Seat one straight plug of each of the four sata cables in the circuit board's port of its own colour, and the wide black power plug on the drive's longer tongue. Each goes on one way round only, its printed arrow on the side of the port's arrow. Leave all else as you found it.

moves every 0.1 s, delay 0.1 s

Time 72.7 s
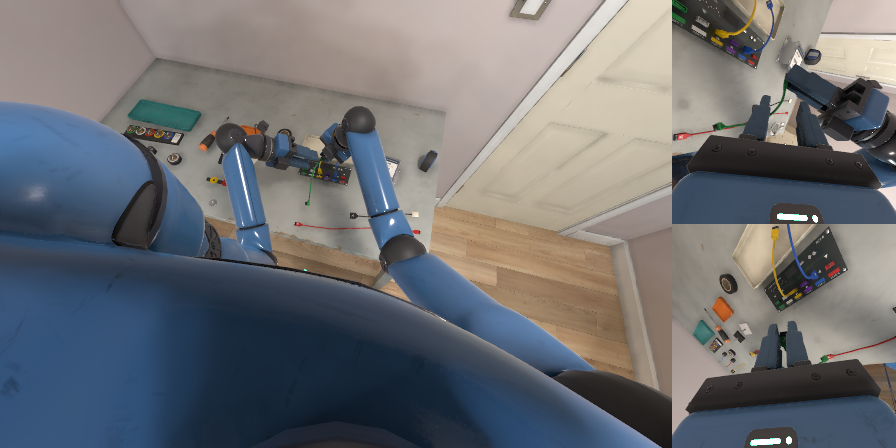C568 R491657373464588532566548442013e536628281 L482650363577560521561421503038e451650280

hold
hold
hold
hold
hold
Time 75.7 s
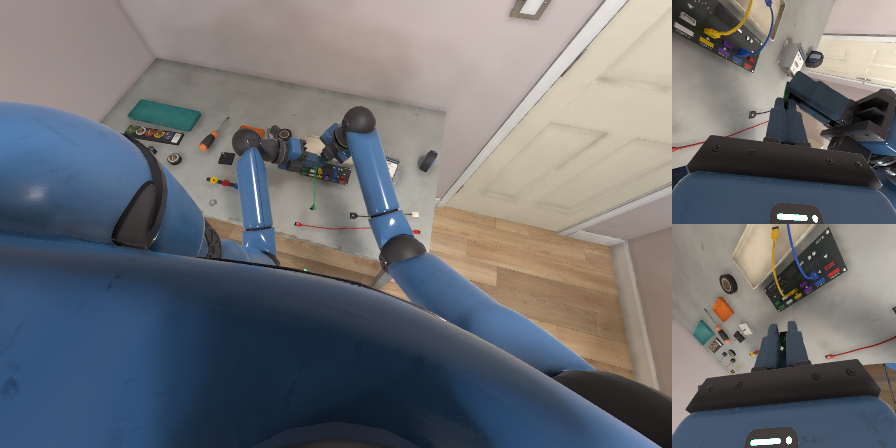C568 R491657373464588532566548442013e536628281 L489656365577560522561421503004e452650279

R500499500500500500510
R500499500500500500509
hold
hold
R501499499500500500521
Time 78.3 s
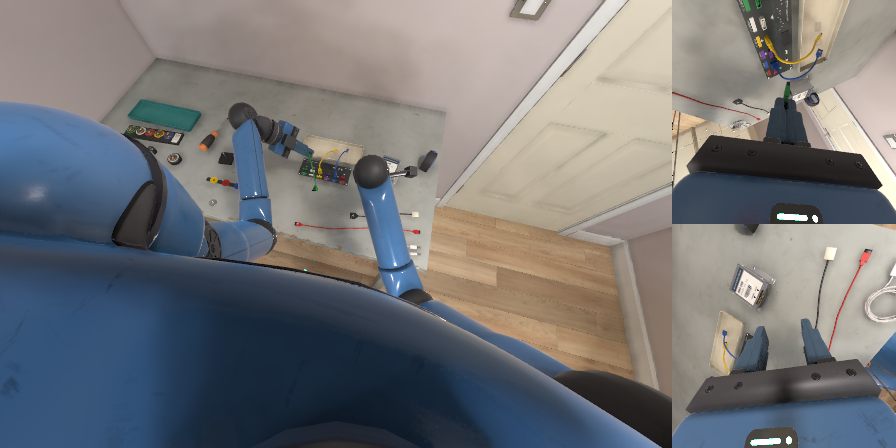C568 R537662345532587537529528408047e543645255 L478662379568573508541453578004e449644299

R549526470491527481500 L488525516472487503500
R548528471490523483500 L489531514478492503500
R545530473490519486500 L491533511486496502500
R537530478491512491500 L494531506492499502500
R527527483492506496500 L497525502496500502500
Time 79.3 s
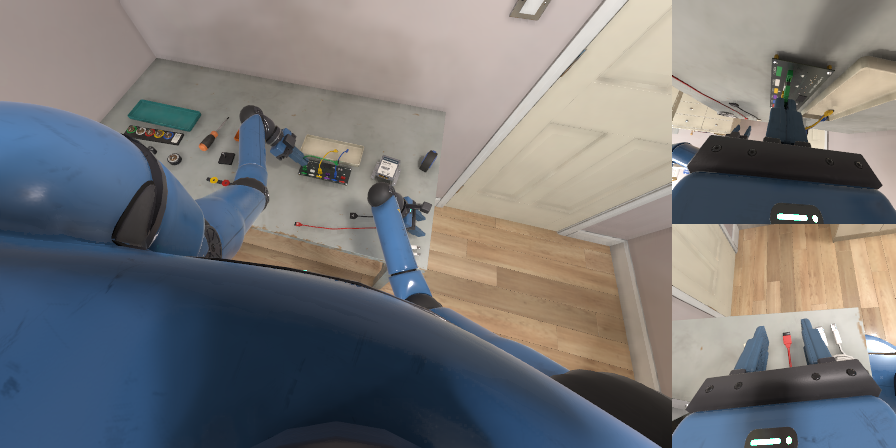C568 R572688324570571489485499401047e548647252 L471686388565574483526500597004e445631320

hold
hold
hold
hold
L500500500
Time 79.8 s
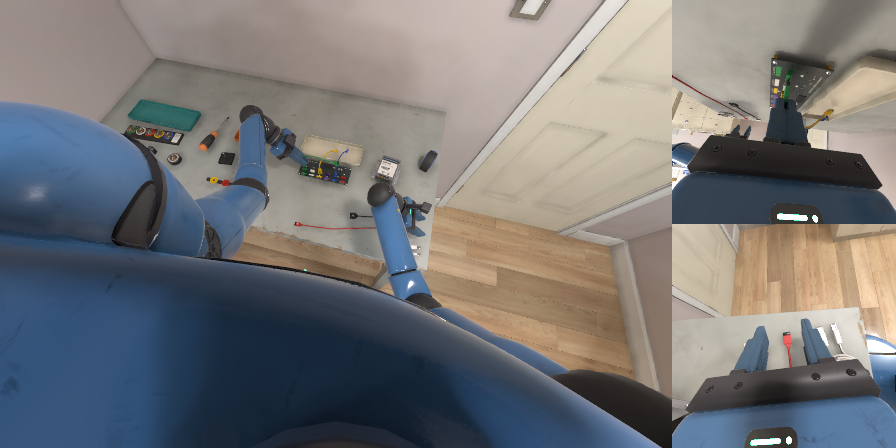C568 R572688324570571489485500401047e548647252 L471686388565574483526499597004e445631320

hold
hold
hold
hold
hold
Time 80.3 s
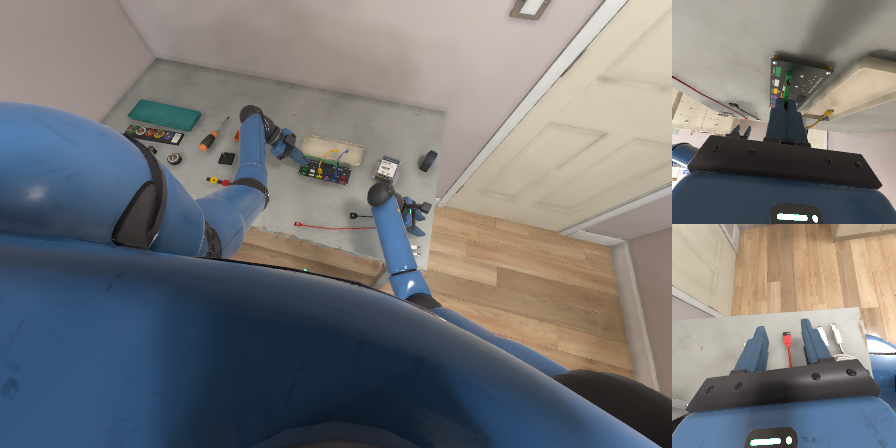C568 R572688324570571489485500401047e548647252 L471686388565574483526499597004e445631320

hold
hold
hold
hold
hold
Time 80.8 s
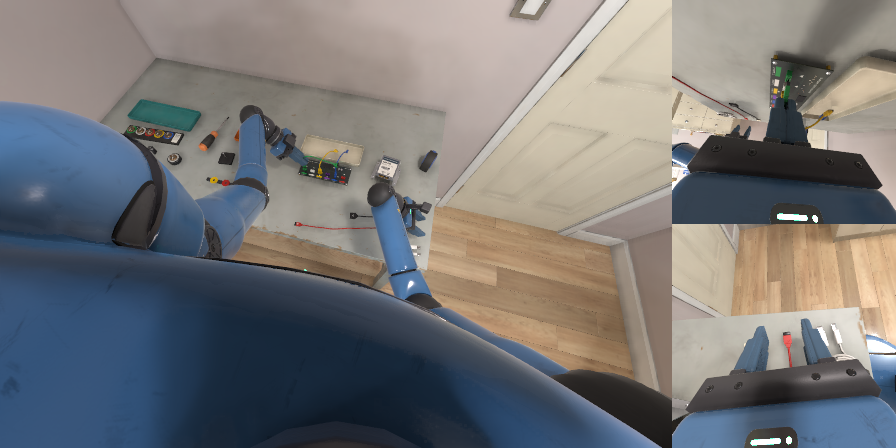C568 R572688324570571489485500401047e548647252 L471686388565574483526499597004e445631320

hold
hold
hold
hold
L500502500499500501500
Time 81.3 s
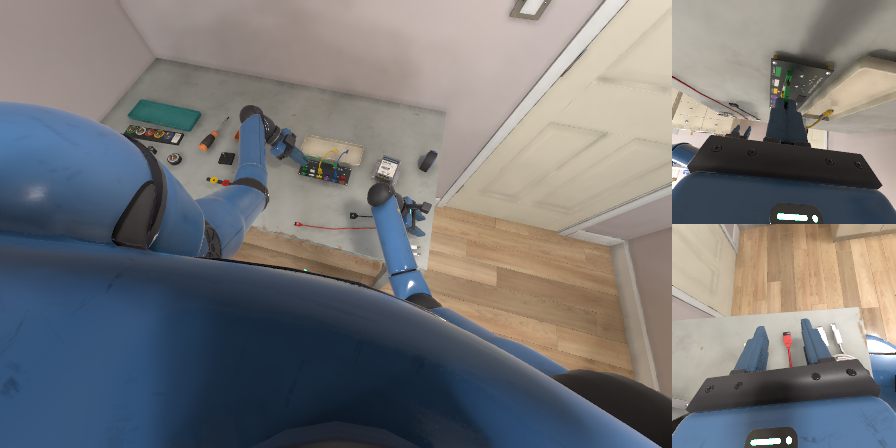C568 R572688324570571489485500401047e548647252 L471686388565574483526499597004e445631320

L500505500
L500505500
L500505500500499500500
L500505500
L500506500
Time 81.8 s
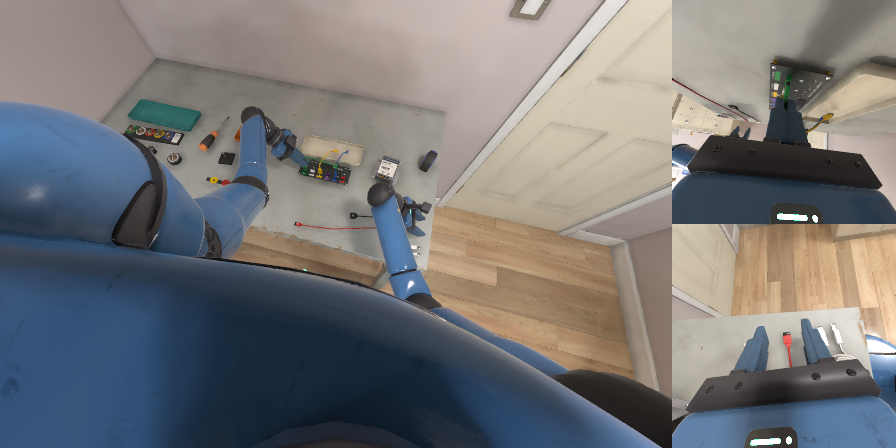C568 R572688324570571489485500401047e548647252 L471688388564575483525501597004e445630321

L500507500
L500508500
hold
L500507499500500501500
hold
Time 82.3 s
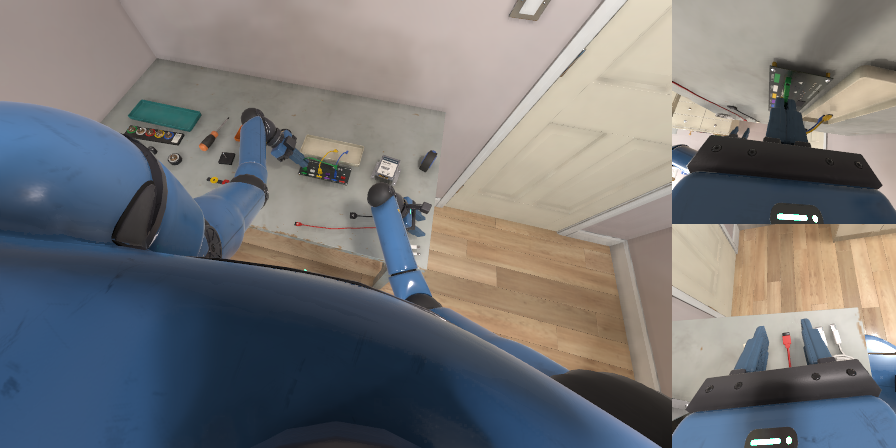C567 R572688324570571490485500401047e548647253 L471689389565574483525500597004e445630322

hold
hold
L500509499
L500511499
L500511499
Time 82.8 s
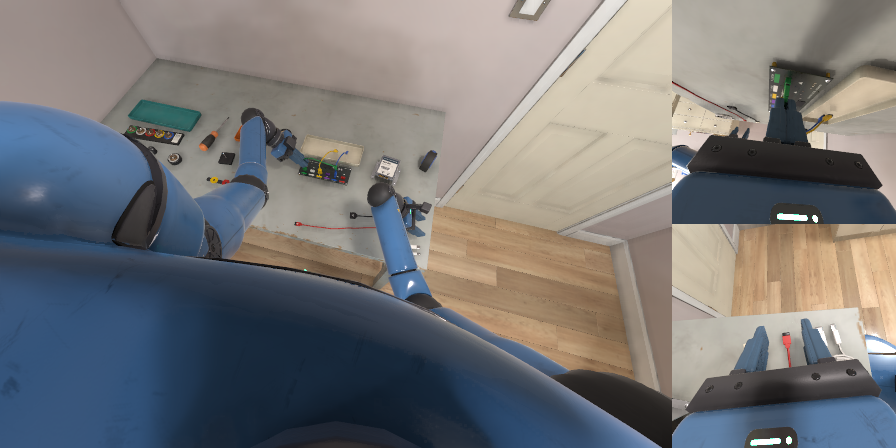C567 R572688324570571490485500401047e548647253 L470689389565575483525500597004e445630322

L500511499
hold
hold
L500508499
L500504499
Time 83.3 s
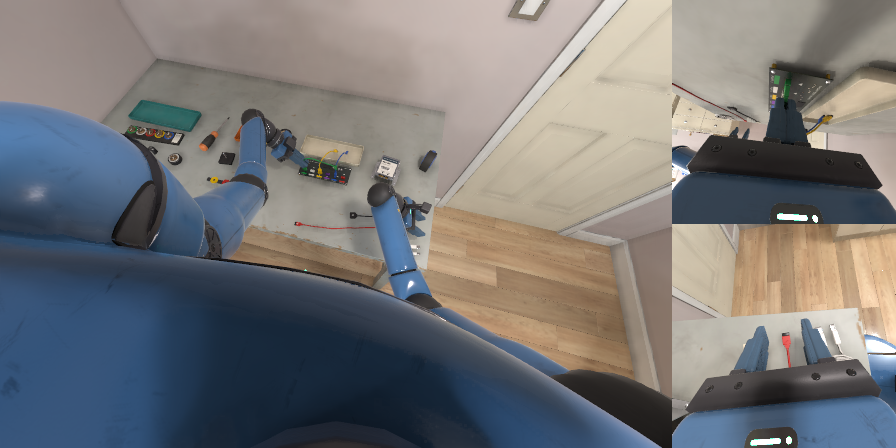C567 R572688325570571490485500401047e548647253 L470689389565574484525500597004e445629323

L500500500
L500498500
L500497499
hold
hold
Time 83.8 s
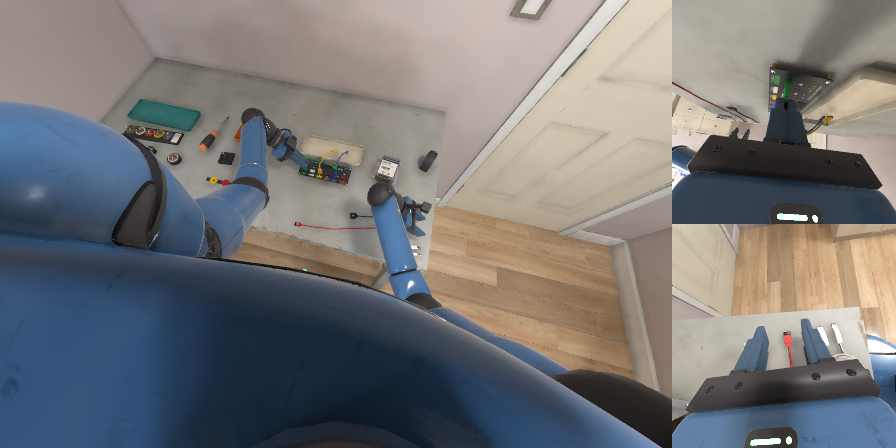C568 R572688324570571489485500401047e548647252 L471689388564575483525500597004e445630320

R500507499500500500479 L500498500500500500510
R500515498 L500499500
R501516498
R500515499 L499498500
R500512500 L497496500
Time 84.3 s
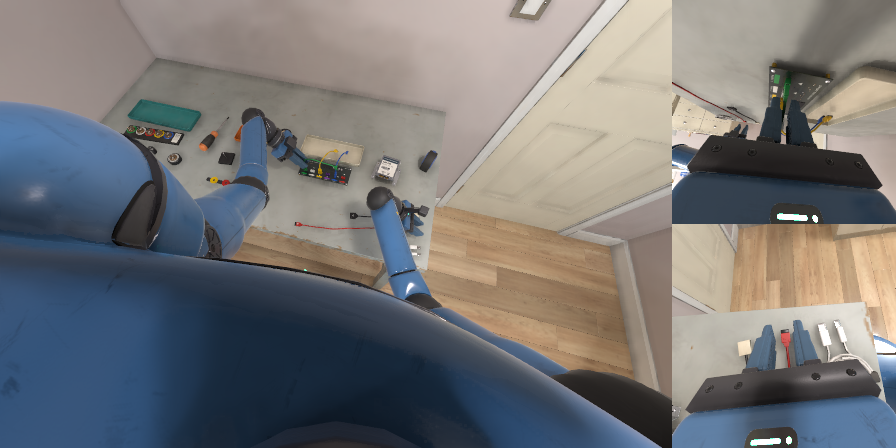C568 R572694324570571489485500401026e548647252 L471689388564575483525500597014e445630320

R500509501 L494493501
R500506500 L490487502
R500504500501500500474 L486480503
L484472504
L484468504
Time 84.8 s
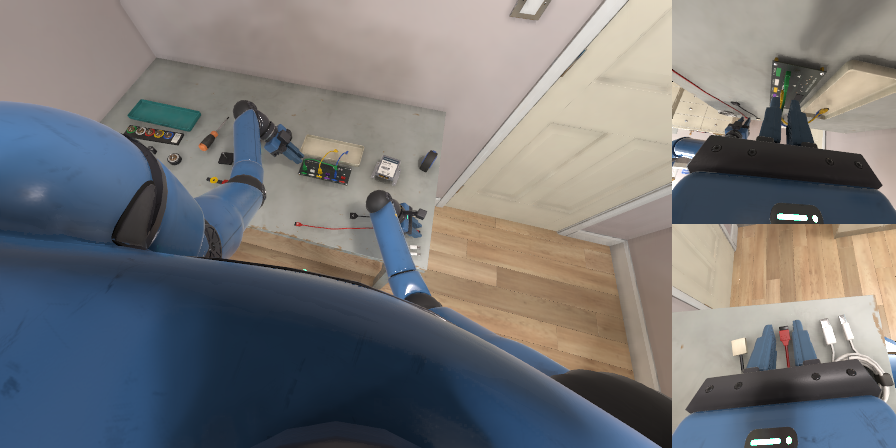C568 R572698324570570490485500401026e548646253 L465681390564575484525500597014e443630321

L490479503
R500501500 L497493501
hold
hold
hold
hold
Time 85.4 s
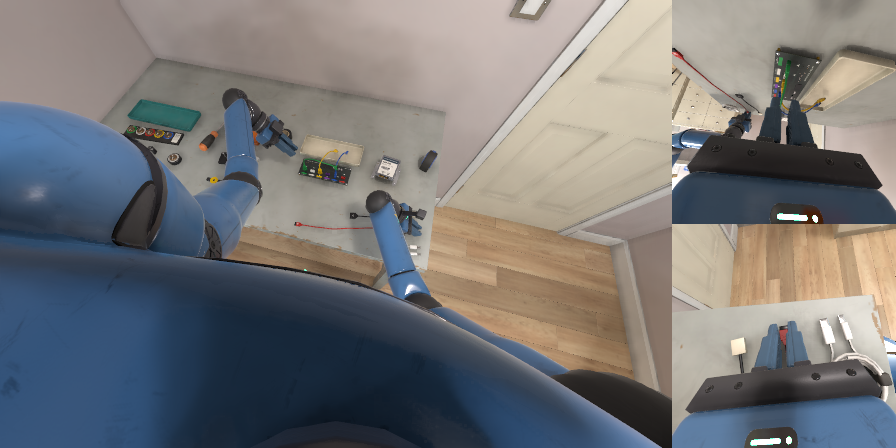C568 R572698324570570490485500401013e548647252 L462674390564575483525500597014e441628322

R498490501
R495478502
R488466507505501500500
R481459513511504500500
R474462519520508502500
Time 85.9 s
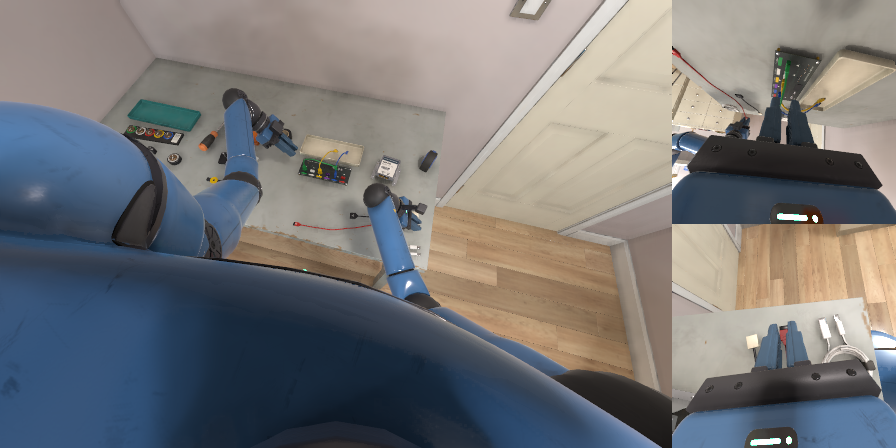C568 R568686326570571493484506401013e547646252 L462674390564575483525500597014e441628322

R471469523528512504500
R472477523531514506500
R473483522531514508500
R474488522531514511500
R475491522530514513500
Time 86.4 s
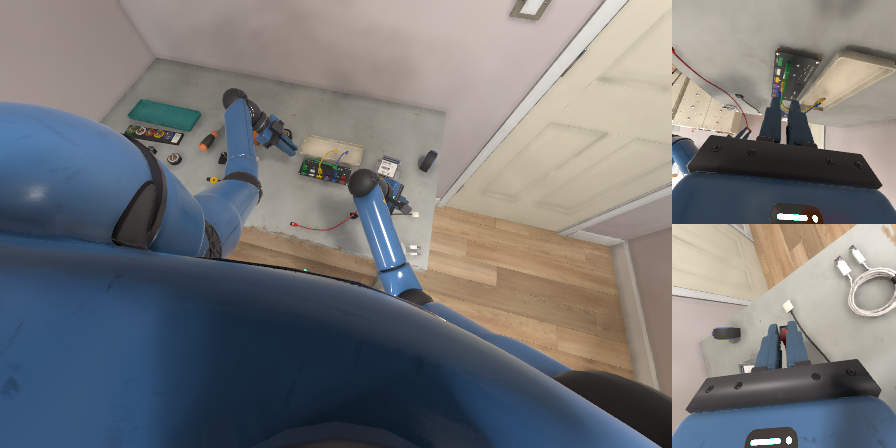C568 R552672338562576517459551425013e543645255 L462674390564575483525500597014e441628322

R475493521529515515500
R474495521528515517500
R474497522526515518500
R475499522525515520500
R474500523524514522500
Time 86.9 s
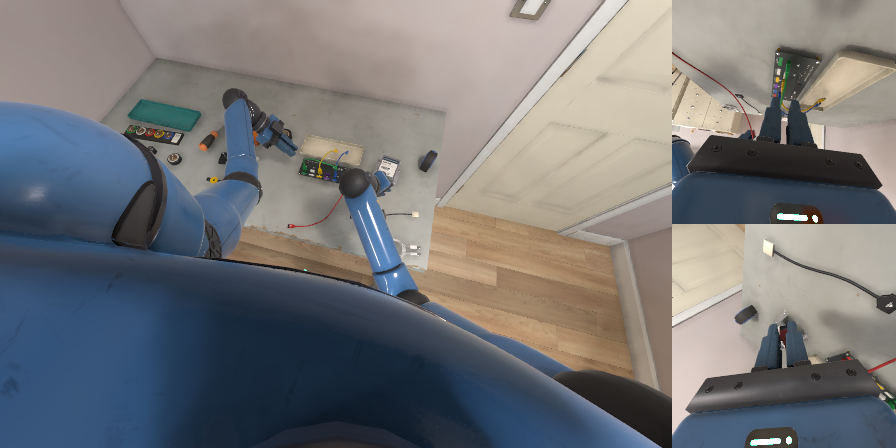C568 R538669350547577543425560474013e542645254 L462674390564575483525500597014e441628322

R473502523522514524500
R471505525521515525500
R469509526519514526500
R465515529516512526500
R463520531514511524500
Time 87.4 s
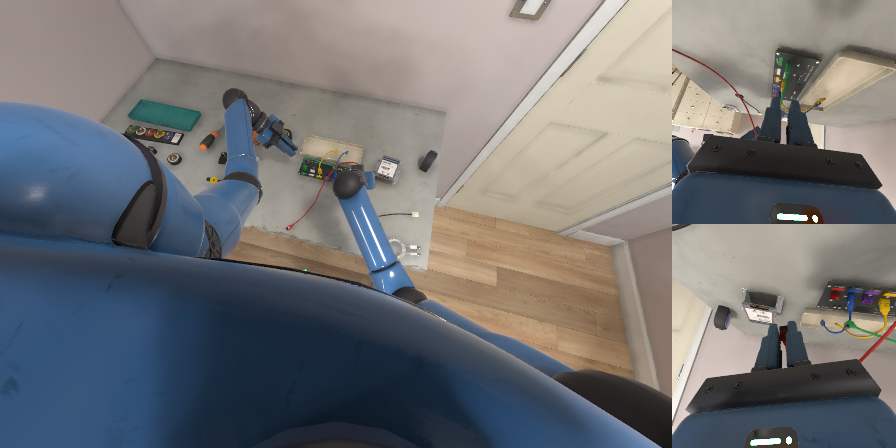C568 R522673364526574563403521516013e540644256 L462674390564575483525500597014e441628322

R467526527508507515500
R473529521503502506500
R482527514501500502500
R489524508
R493518503
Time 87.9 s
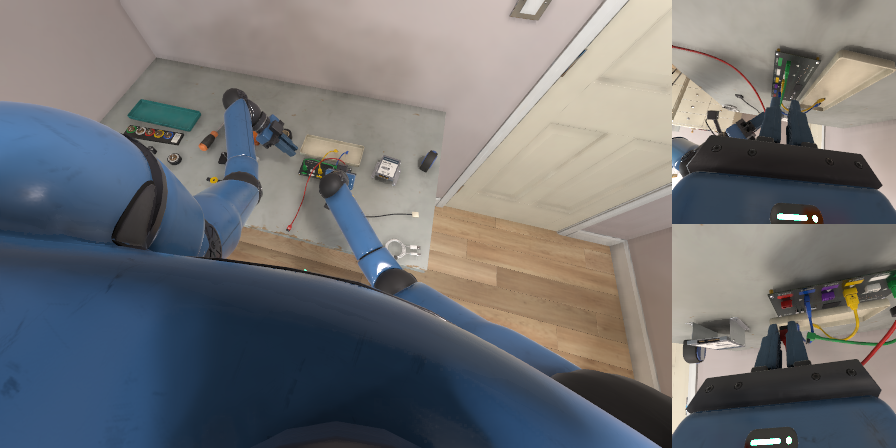C568 R507687376518571568403500526013e534639265 L462674390564575483525500597014e442628322

R497512501
R499506500
R500502500
hold
hold
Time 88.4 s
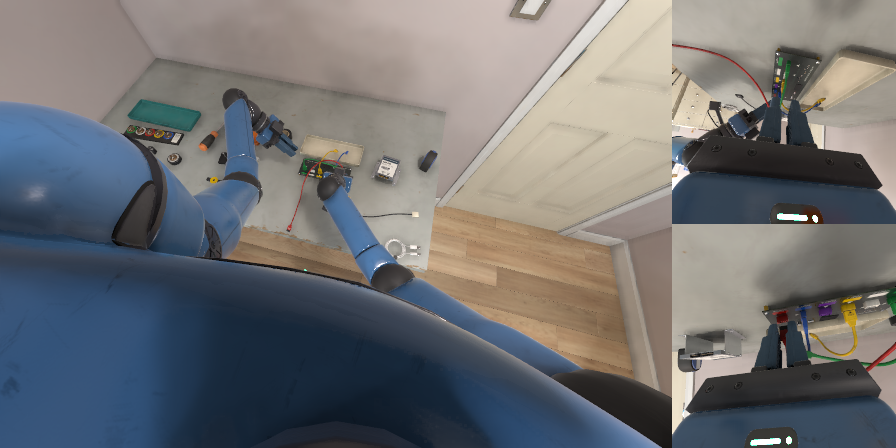C568 R505691377518571568403500525013e532637267 L462674390564575483525500597014e441628322

hold
hold
hold
hold
hold
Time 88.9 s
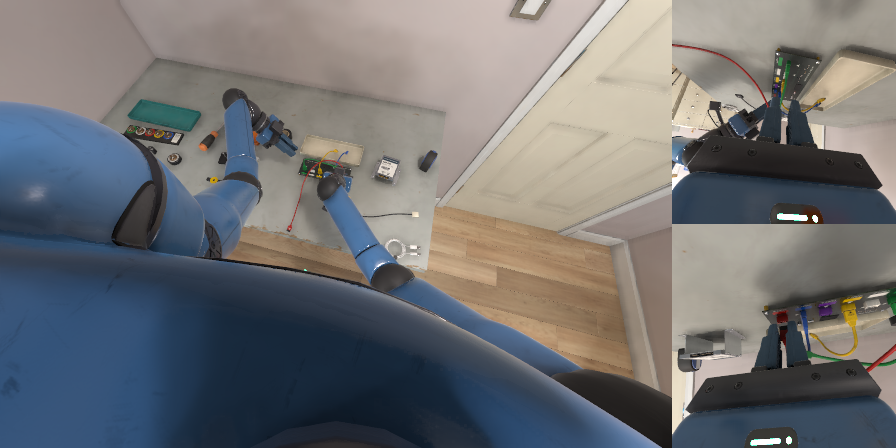C568 R505691377518571568403500525013e532637267 L462674390564575483525500597014e441628322

hold
hold
hold
hold
hold
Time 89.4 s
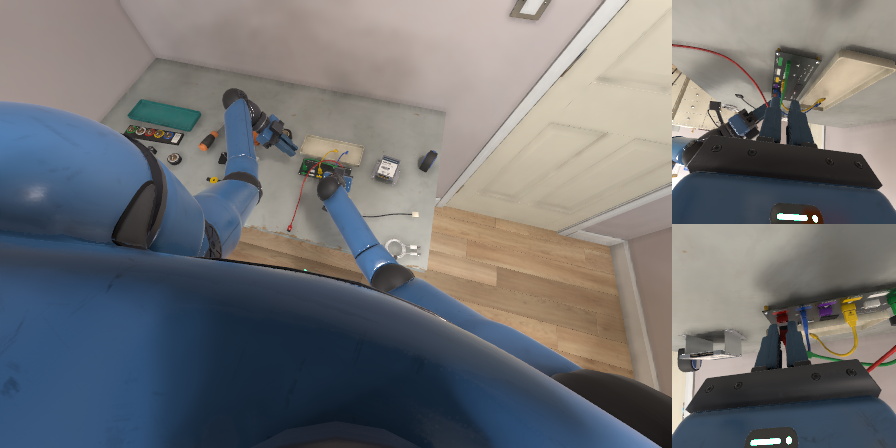C568 R505691377518571568403500525013e532637267 L462674390564575483525500597014e441628322

hold
hold
hold
hold
R500502500
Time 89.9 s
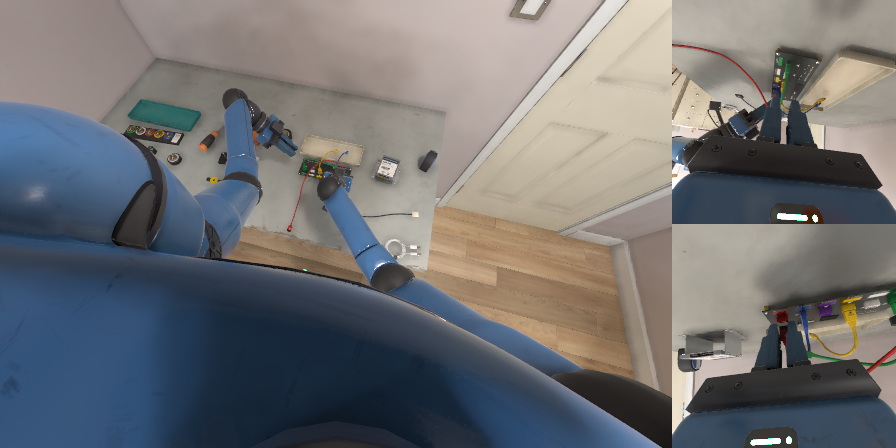C568 R505691377518571568403500525013e532637267 L462674390564575483525500597014e441628322

R501505500
R501505500
R500504500
R500505499
R500506499
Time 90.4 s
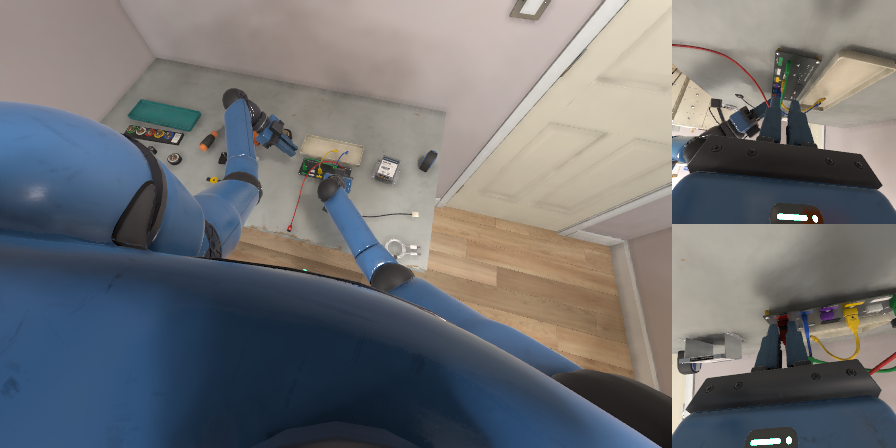C568 R506693378518571569403500525013e532637268 L462674391564575483525500597014e441628322

R500507499
R500508499
R500508499
hold
hold
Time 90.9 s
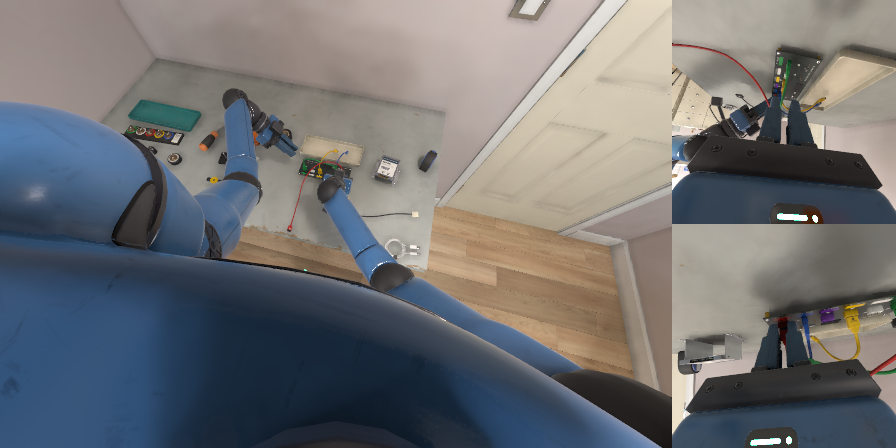C567 R505694378518570569403500525013e531637268 L462674391564575483525500597014e441628323

R500509499
R500511499
R500512499
R500511499
R500511499
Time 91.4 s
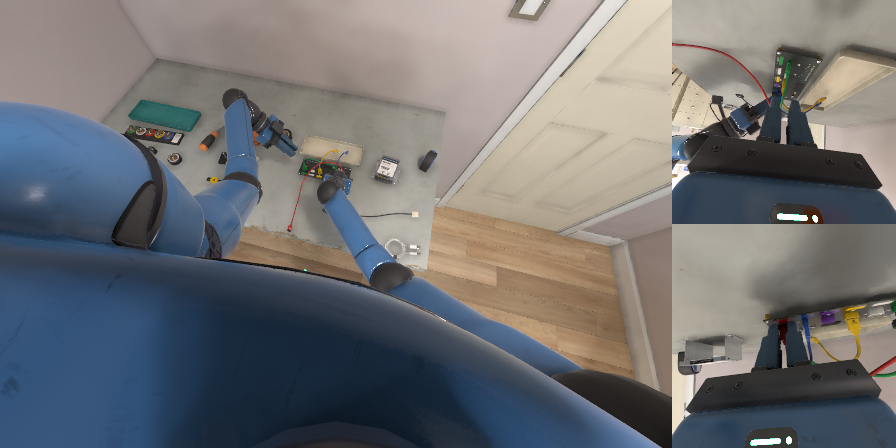C567 R505695378518569570403500526013e531636269 L462674391564575484525500597014e441628323

L500501502
R500507499
R500503499
R500500499
R500498499
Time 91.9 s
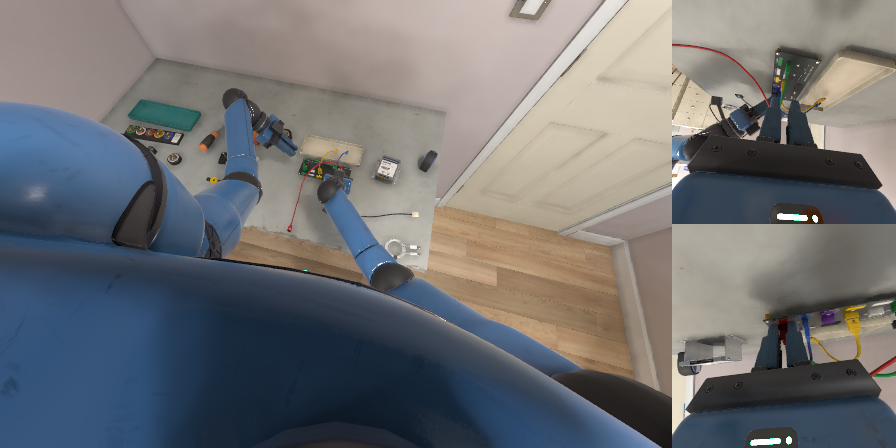C568 R506694377518570569403500525013e531637267 L462674390564575483525501597014e441628322

R500497499
L500499499
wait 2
R500498499501500500510
R500499499501500500509
hold
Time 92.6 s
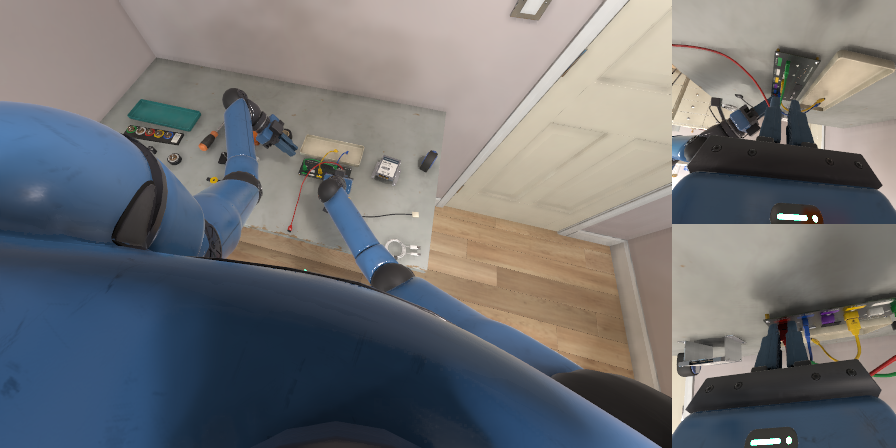C568 R506694377517571568403500525013e532637267 L462674390564575483525501597014e441628322

hold
R499497497
R498493493
R497487488
R496480486
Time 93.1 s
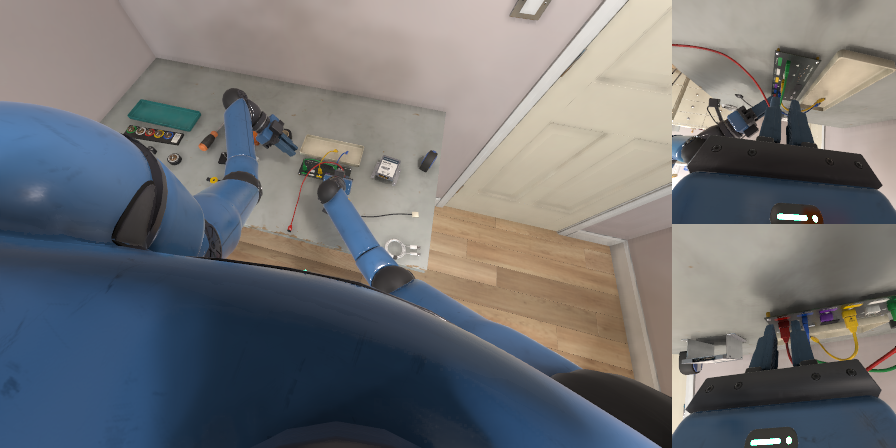C568 R505693375517571568403500525022e532638266 L462674391564575483525500597014e441628322

R495472483
R495468482500499500532
R499475484500496499500
R503485487500491499500
R505492488500482500500
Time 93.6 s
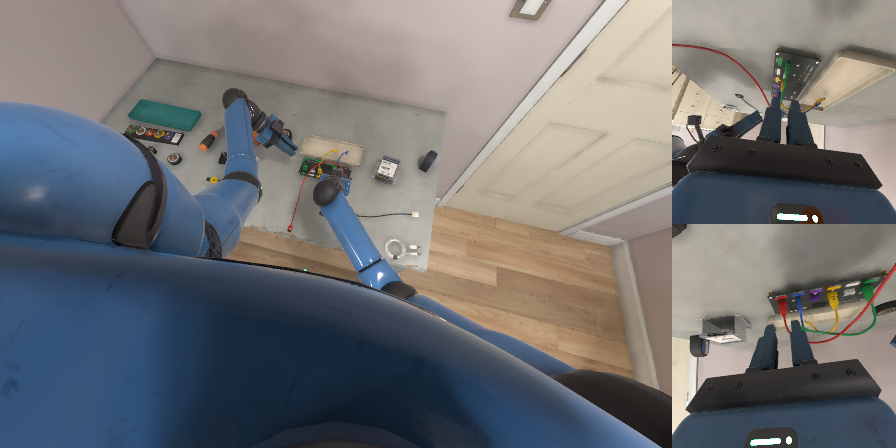C568 R503679367516571569402500522022e535643257 L462674391564575483525500597014e441628322

R506497487500474500500
R506499486500471500500
R505500486500471500500
R505502487500471500500
R505503488500471500500
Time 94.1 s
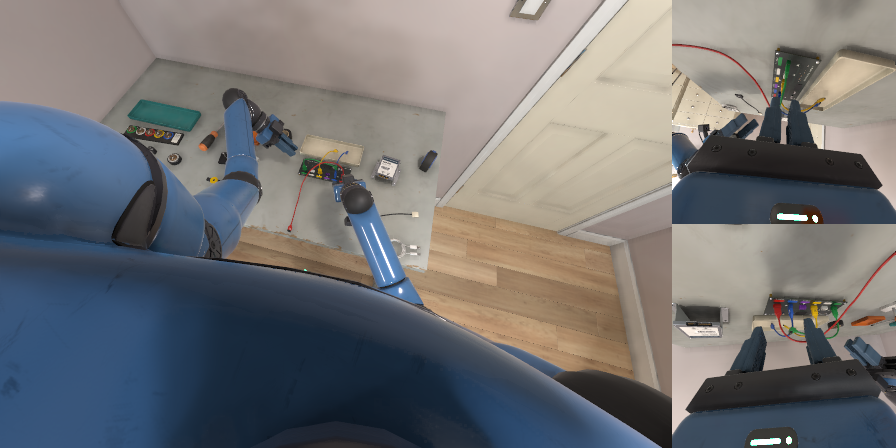C568 R506677359483571568403500476054e546648246 L462674391564575483525500597014e441628322

R504503488500470500500
R504503487500469500500
R505505485500467500500
R506505484500465500500
R506506483500463500500
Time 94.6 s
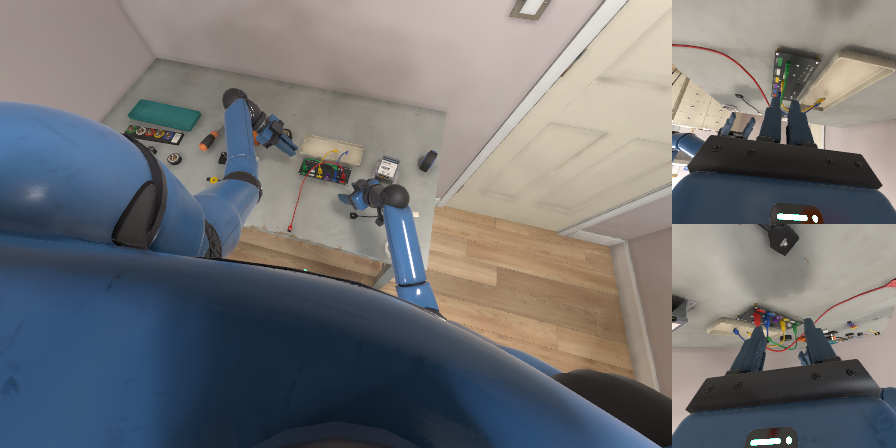C568 R509679352448571548432500426054e551649245 L462674391564575483525500597014e441628322

R506508482500463500500
R506510482500467500500
R507512482500473500500
R505514485499484500500
R503514490499494500500
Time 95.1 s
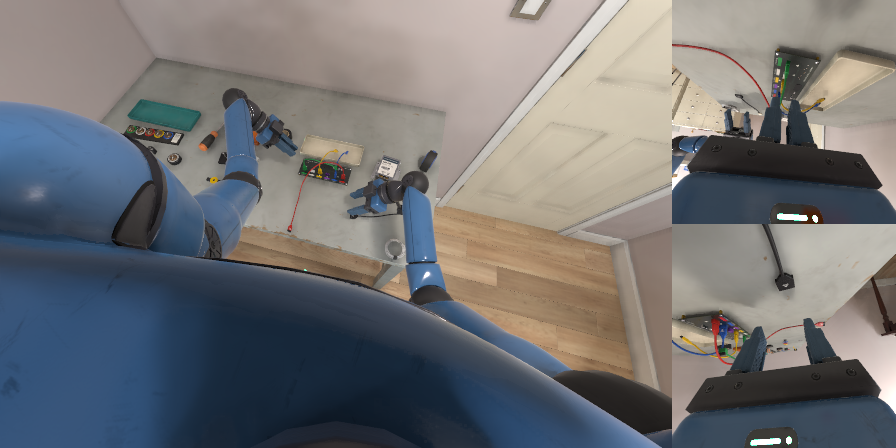C568 R513684342430571508489500401054e555645257 L462674390564575483525500597014e441628322

R502509495
hold
R500500500
hold
R500501500500500500482
R500507500
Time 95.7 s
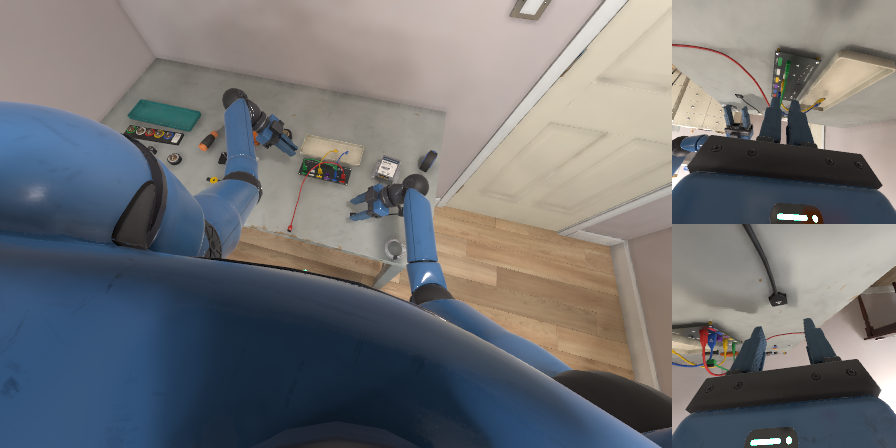C568 R514688340429571503495500400054e555645257 L462674391564575483525500597014e441628322

R500513500501499499500
R500516500
R500515500
R500512500
R500508500
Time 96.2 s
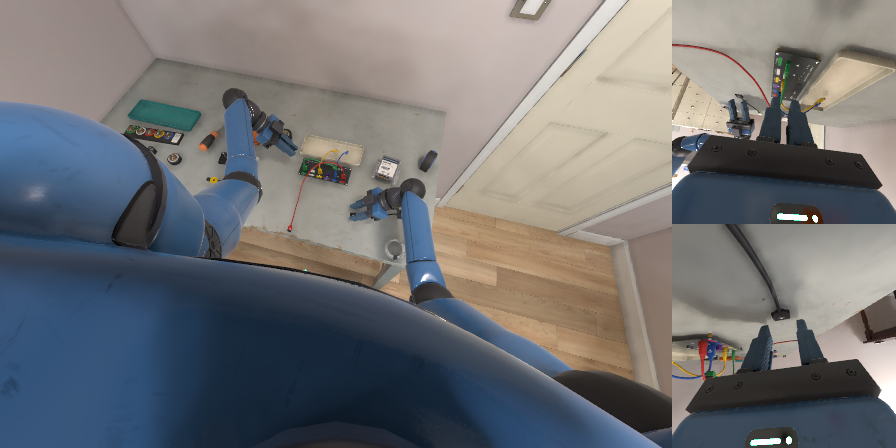C568 R514695340430571503496500400036e555645258 L462674391564575483525500597014e441628322

R500506500
R500504500500500500464
hold
hold
hold
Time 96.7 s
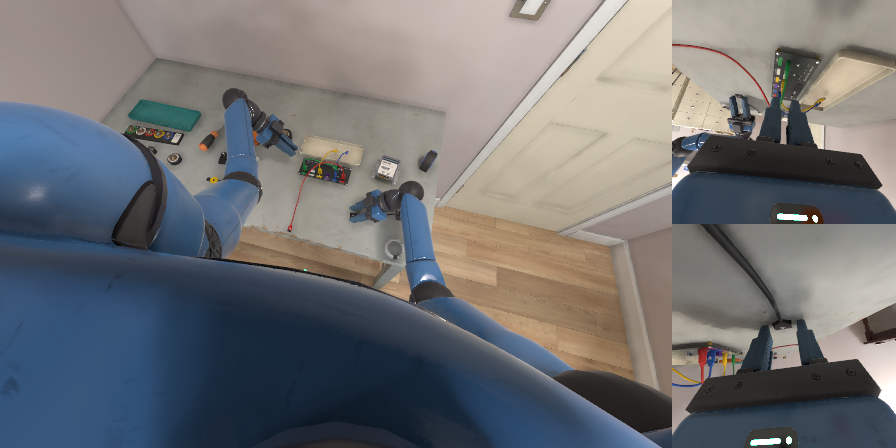C568 R514698340430571503496500400036e555644259 L462674391564575483525500597014e441628322

hold
hold
hold
L500500500
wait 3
R501490502
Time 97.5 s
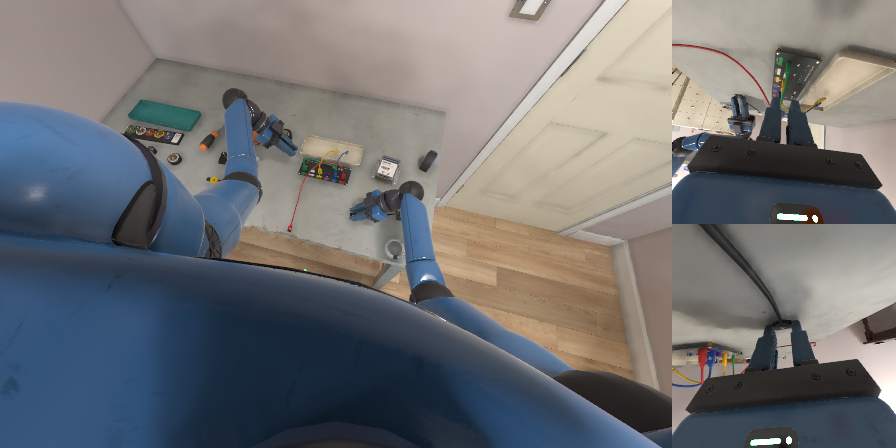C568 R514698340430571503496500400023e555644259 L462674391564575483525500597014e441628322

R503479503500504500500
R506475506500515500500
R509477507500527500500
R511483508500533500500
R511489508500536501500
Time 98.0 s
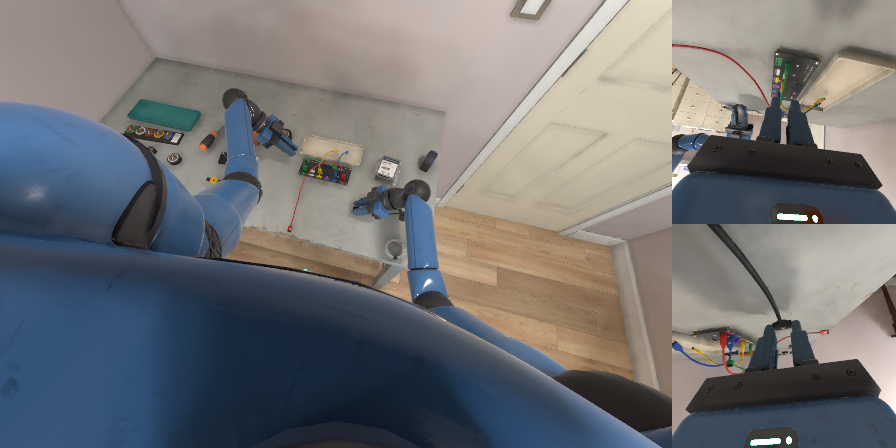C568 R516688342433571519474500404023e555647251 L462674390564575483525501597014e441628322

R510493509501537501500
R509495510501536500500
R509496510500534500500
R510497510500533500500
R510498509500531500500
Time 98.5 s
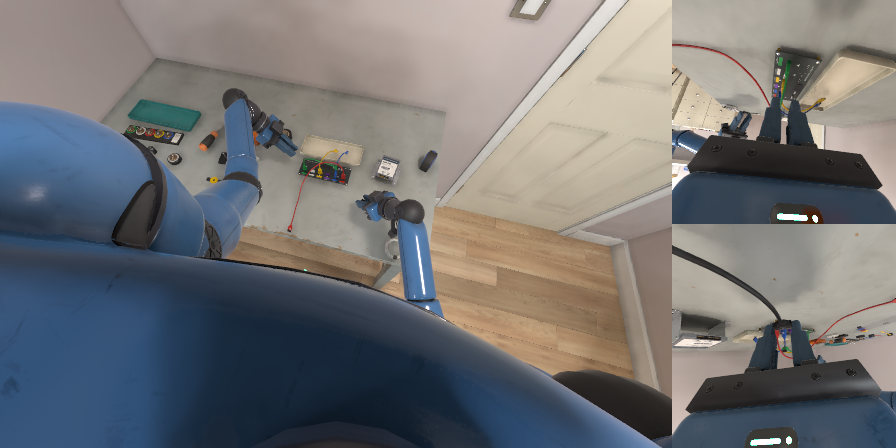C568 R522684347459571557419500442023e554651235 L462674390564575483525500597014e441628322

R509499509500529500500
R509500510500529500500
R510501511500530500500
R513501514500532500500
R515502518500532500500
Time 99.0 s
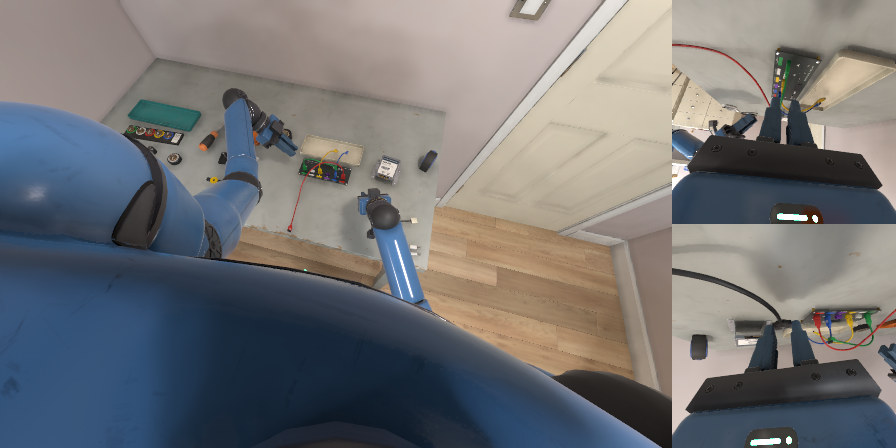C568 R527684353497571570400500496023e551651235 L462674391564575483525500597014e441628322

R518504523500527500500
R521505528500520500500
R519506527500511500500
R515505523
R510504517
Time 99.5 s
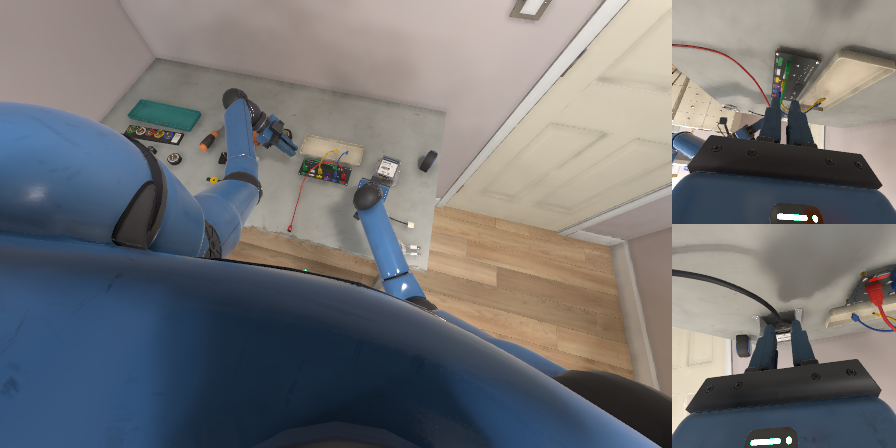C568 R537686366527571565408500538023e546646252 L462674390564575483525500597014e441628322

R506502511
R503500505
hold
R500500500
hold
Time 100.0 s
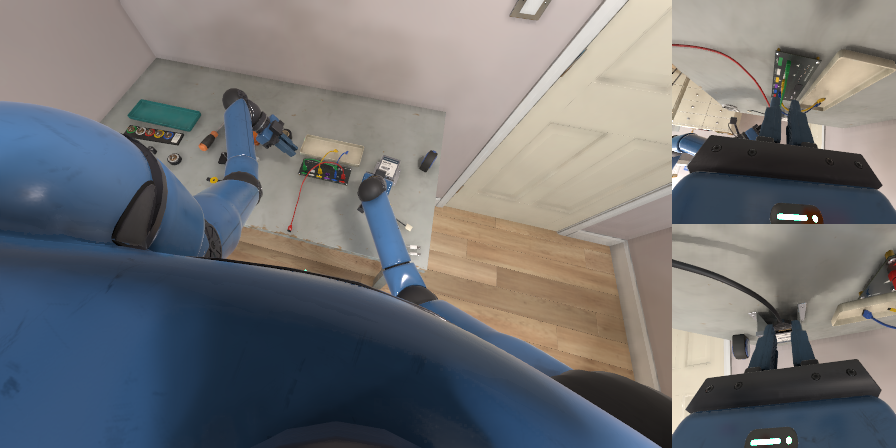C568 R540687372527571565408500538023e546645256 L462674390564575483525500597014e441628322

hold
hold
hold
hold
hold
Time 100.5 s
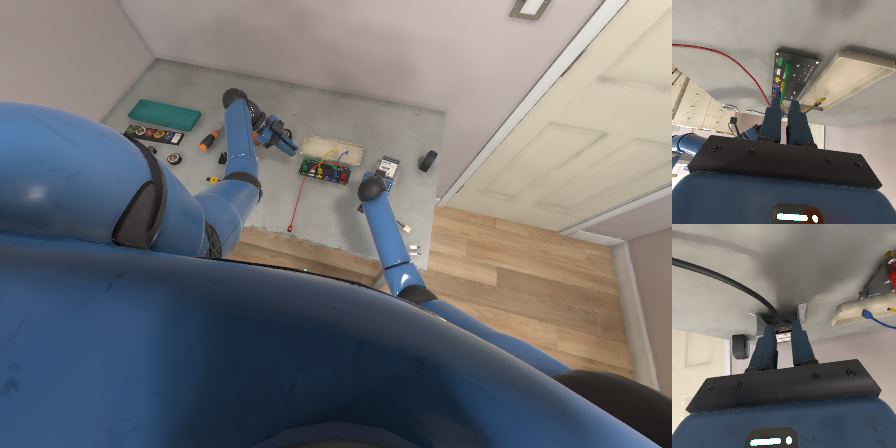C568 R540688372527571565408500538023e546645256 L462674390564575483525500597014e441628322

hold
hold
hold
hold
hold
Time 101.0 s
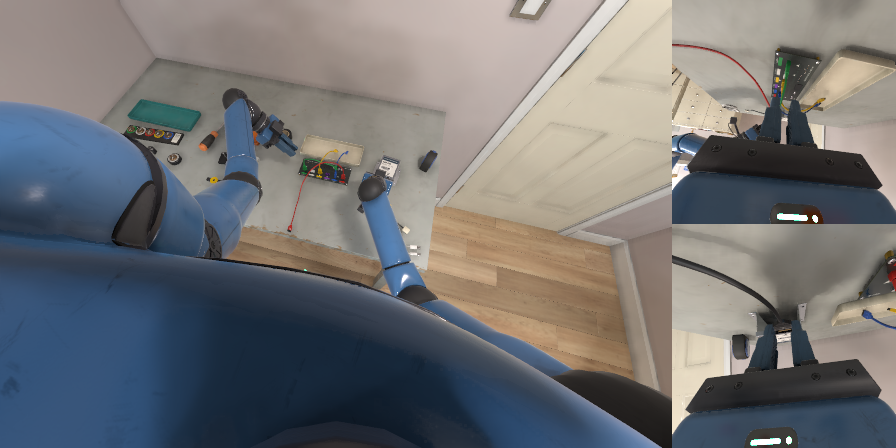C568 R540688372527571565408500538023e546645256 L462674390564575483525500597014e441628322

hold
hold
hold
hold
hold
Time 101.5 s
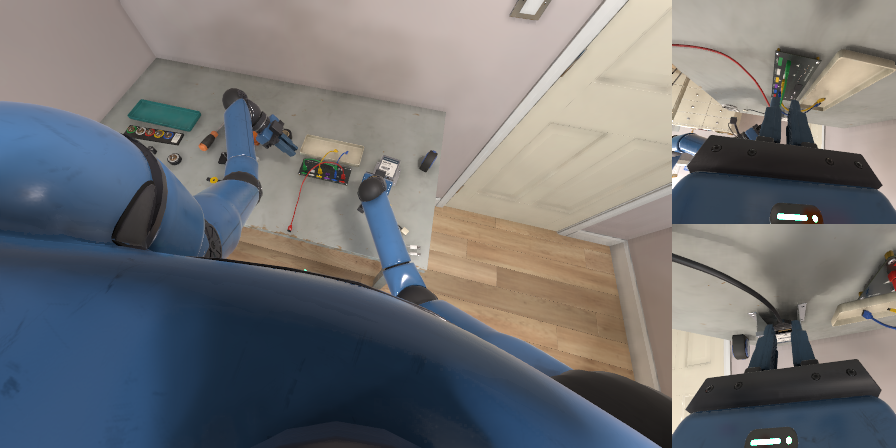C568 R540688372527571565408500538023e546645256 L462674390564575483525500597014e441628322

hold
R501499502500501500500
R502499504
R502499505
R502500504
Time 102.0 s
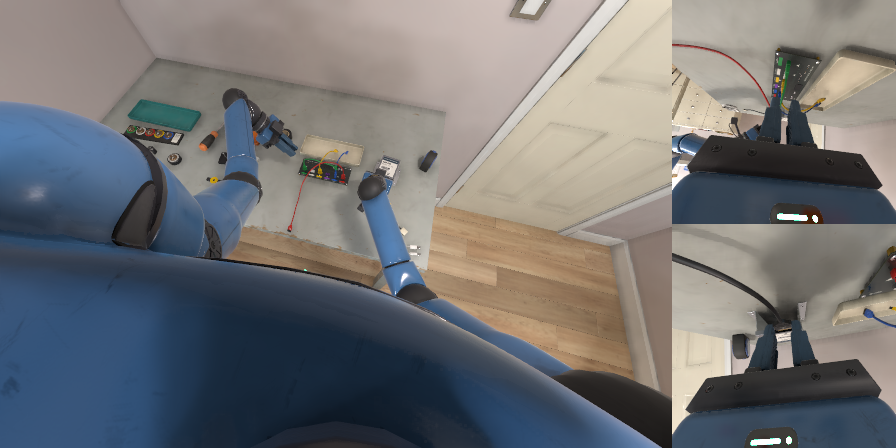C568 R541687373527571565408500539023e546644257 L462674390564575483525500597014e441628322

R502500504
R502500506
R502500507
R503500507
R503500507
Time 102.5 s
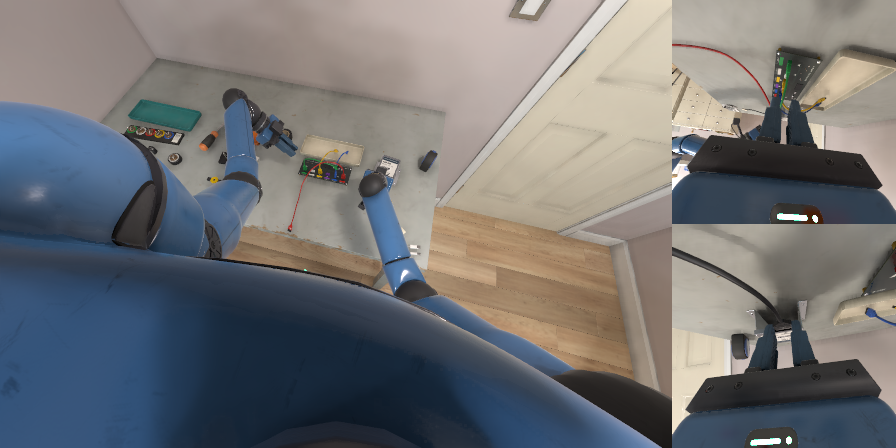C567 R541687375527572564408500539023e546644260 L462674391564575484525500597014e442628323

hold
hold
hold
hold
R503500508
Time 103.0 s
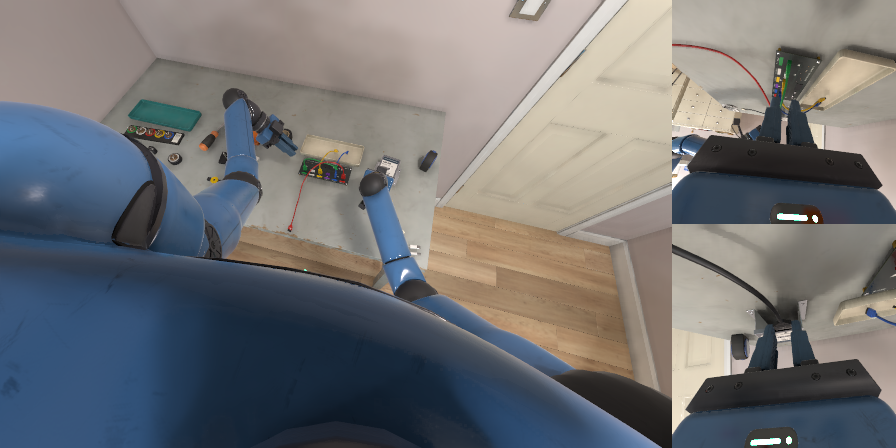C567 R541687375527572564408500539023e546644260 L462674391564575483525500597014e442628323

R503500510
R503500511
R504500512
hold
R503500510
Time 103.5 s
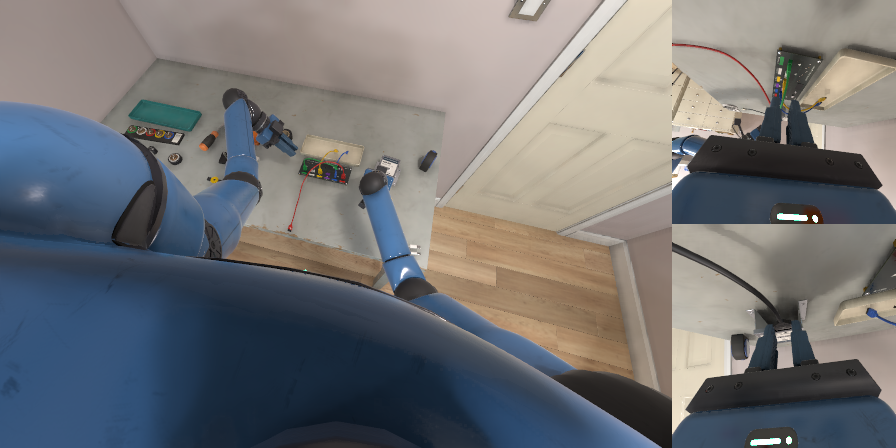C567 R542687376527572563408500539023e546643262 L462674391564575484525500597014e442628323

R502500505
R501500502
R499500499
R498500497
hold
